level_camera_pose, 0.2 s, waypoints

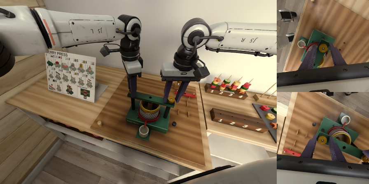R 145 336 293, 0 100 1, -100 0 2, 42. L -30 336 347, 0 100 0, -29 0 96, 45. Base. Head -14 45. Camera 550, 0 71 71, 100 0 0
R536584323500600501400500502042 L493584337500600500471500596045 B500500500 E500500

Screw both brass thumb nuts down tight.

L493584337500600500472500596045 E501500
